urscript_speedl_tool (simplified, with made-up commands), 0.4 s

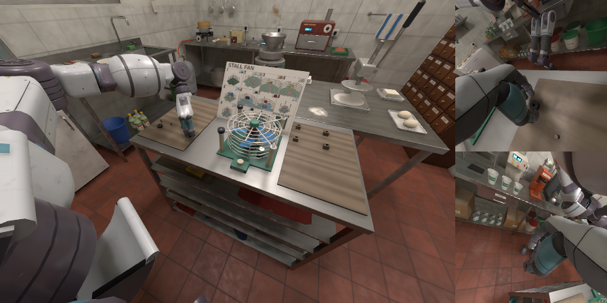R 638 211 -64, 0 100 0, -76 0 -64, 36, tips 21 30 153, 30 86 155, 6 86 155. L -195 450 602, 1 100 0, -35 0 94, 39, tips 21 -28 153, 30 -88 155, 6 -88 154. Base. Head 45 45. Camera 496, 0 70 71, 100 0 0

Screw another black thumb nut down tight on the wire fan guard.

right: speedl(in_tool([0.000, 0.000, 0.000, 0.00, 0.00, 0.00]), a=5)
right: rq_move(179)
right: set_thumb([0.000, 0.000, 0.000])
right: set_index([0.000, 0.000, 0.000])
right: set_middle([0.000, 0.000, 0.000])
left: speedl(in_tool([0.003, 0.000, 0.036, 0.00, 0.00, 0.00]), a=5)
left: rq_move(177)
left: set_thumb([0.000, -0.003, 0.000])
left: set_index([0.000, 0.003, 0.000])
left: set_middle([0.000, 0.003, 0.000])
set_base([0.000, 0.000, 0.000])
set_head([0.00, 0.00])
